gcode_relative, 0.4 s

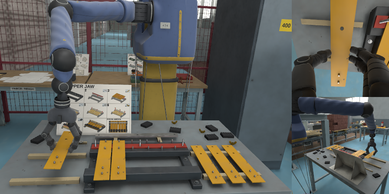R 819 -632 117, 0 -6 -100, 7 100 -6, 52, tips 0 -38 176, 15 37 178, -15 37 178. Base. Camera 1698 -451 607, -94 17 -30, 17 98 5

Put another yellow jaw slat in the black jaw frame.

G91 G1 X6.9 Y90.3 Z9.0 A-1.7 B0.1 C0.4 S37.2
